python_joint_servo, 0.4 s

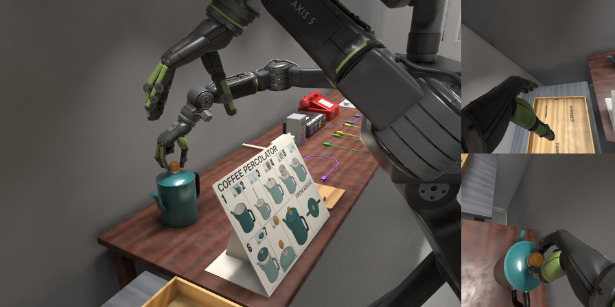R joints 86 34 -92 71 80 -47 13, 647 -160 975, 1 0 -100, 89 46 1, 28, tips 15 23 124, 24 66 126, 6 65 125, -10 40 63, -21 39 56. L joints 115 58 -73 95 84 -97 36, 490 309 1284, 0 0 -100, -100 0 0, 96, tips 15 12 123, 21 -106 124, 4 -106 125, -13 -107 122, -28 -104 102. Torso joints 465. Base. Camera 391 873 1441, 7 -92 -38, -100 -6 -3
right.servo_j([1.495, 0.601, -1.614, 1.247, 1.389, -0.825, 0.235])
right.gripper.move(0.028)
right.move_thumb(0.015, 0.023, 0.124)
right.move_index(0.024, 0.066, 0.126)
right.move_middle(0.006, 0.065, 0.125)
right.move_ring(-0.010, 0.040, 0.063)
right.move_little(-0.021, 0.039, 0.056)
left.servo_j([2.004, 1.014, -1.277, 1.665, 1.470, -1.692, 0.630])
left.gripper.move(0.096)
left.move_thumb(0.015, 0.012, 0.123)
left.move_index(0.021, -0.106, 0.124)
left.move_middle(0.004, -0.106, 0.125)
left.move_ring(-0.013, -0.107, 0.122)
left.move_little(-0.028, -0.104, 0.102)
torso.move(0.465)
base.move(0.000, 0.000, 0.000)

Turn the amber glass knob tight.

right.servo_j([1.501, 0.504, -1.625, 1.331, 0.927, -1.175, 1.198])
right.gripper.move(0.012)
right.move_thumb(0.016, 0.036, 0.121)
right.move_index(0.023, 0.059, 0.124)
right.move_middle(0.006, 0.058, 0.123)
right.move_ring(-0.010, 0.040, 0.059)
right.move_little(-0.021, 0.040, 0.053)
left.servo_j([2.006, 1.013, -1.277, 1.663, 1.471, -1.693, 0.629])
torso.move(0.464)
